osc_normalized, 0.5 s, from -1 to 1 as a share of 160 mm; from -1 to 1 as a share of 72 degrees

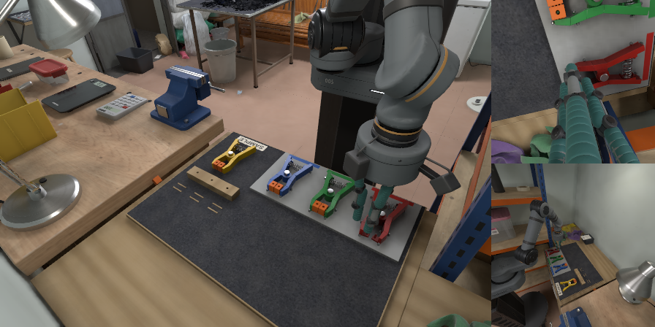R 489 211 65, -1 0 -100, -88 -47 1, 21. Base. Camera 902 260 529, -59 -48 -65, -59 81 -7

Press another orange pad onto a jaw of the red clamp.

[0.000, 0.000, -0.054, 0.000, 0.000, 0.000, 0.87, 0.000, 0.000, 0.000]
